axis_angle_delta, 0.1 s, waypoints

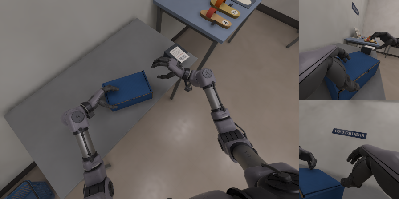R 569 -175 176, 38 79 -48, 51 26 82, 56, tips 15 11 124, 24 82 125, 5 82 126, -14 83 122, -36 83 110. L 514 75 120, -7 -73 -68, -92 31 -23, 79, tips 15 0 124, 25 -94 125, 5 -94 125, -15 -95 122, -38 -93 108. Base. Camera 213 -18 758, 34 -11 -93, -31 -95 0

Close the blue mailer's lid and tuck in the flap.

right position: 0.0 0.0 0.0; rotation: -0.28 0.83 -0.48 0.3; gripper: 5.6; thumb: 0.0 0.0 0.0; index: 0.0 -0.1 0.0; middle: 0.0 0.0 0.0; ring: 0.0 0.0 0.0; little: 0.0 0.0 0.0
left position: -0.1 0.1 -0.5; rotation: 0.77 0.29 -0.57 0.7; gripper: 7.9; thumb: 0.0 0.0 0.0; index: 0.0 0.0 0.0; middle: 0.0 0.0 0.0; ring: 0.0 0.0 0.0; little: 0.0 0.0 0.0
base: 0.0 0.0 0.0
